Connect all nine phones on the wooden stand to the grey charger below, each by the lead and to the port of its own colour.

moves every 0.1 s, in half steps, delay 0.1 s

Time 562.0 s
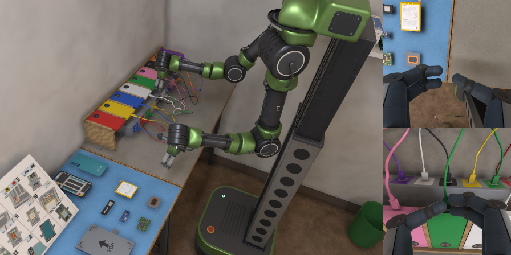C543 R478732578483598508475504403003t500490629i512510631m488510631e569676549 L498732446476597499538510592014t500516629i512485631m488485631e589690444

hold
R492494504496506488500
R490492504493512478500
R490492502493518478500
R490494502496518488500
R492496504498502496500
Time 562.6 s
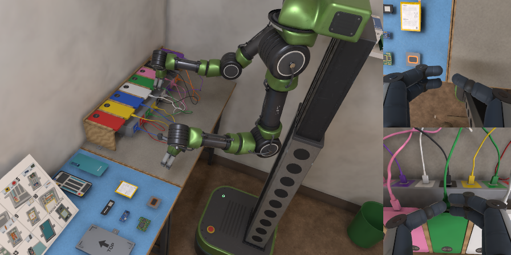C543 R477731578494600506470504405003t500490629i512510631m488510631e561671550 L498732446476597499538510592014t500516629i512485631m488485631e589690444

R494496506500486502500
R496500506503482514500
R498502506507488524500
R496500504507494524500
hold
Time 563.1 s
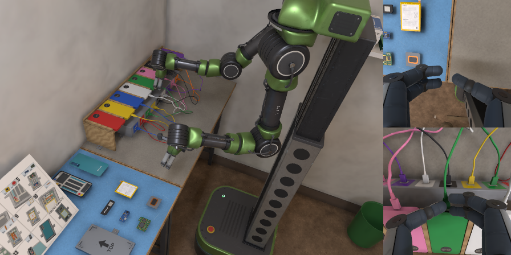C543 R477731578487599507475504403003t500490629i512510631m488510631e567675549 L498732446476597499538510592014t500516629i512485631m488485631e589690444

hold
hold
hold
R494498504502500504500
R496498504502500508500
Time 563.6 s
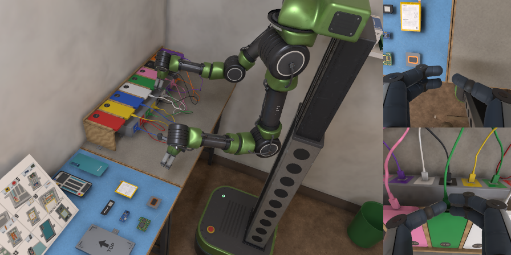C543 R477732578483598509475504403003t500491629i512510631m488510631e568676549 L498732446476597499538510592014t500516629i512485631m488485631e589690444

R496498504504500510500
R496498504504500512500
hold
hold
hold
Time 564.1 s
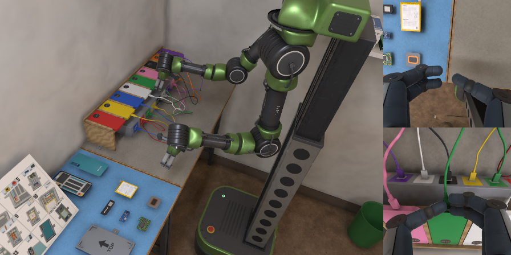C543 R477732578478597510475505403003t500491628i512510631m488510631e571678548 L498732446476597499538510592014t500516629i512485631m488485631e589690444

hold
R498498502t500510493i500491495m500490494
R500498500t500500501i500499500m500499500
Rt500498500i500501500m500501500
R502498500t500497500i500503500m500503500
R512500498500504504500t500496500i500505500m500505500
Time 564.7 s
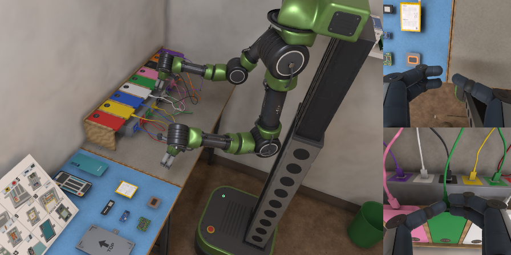C543 R477732578477597510475504403005t500489629i512511631m488511631e572678548 L498732446476597499538510592014t500516629i512485631m488485631e589690444

R522502497498506506500t500495500i500506500m500506500
R530504493498508508500
R530504493498508510500t500497500i500502499
R532506493498508510500t500498501m500500499
R528506495498508510500
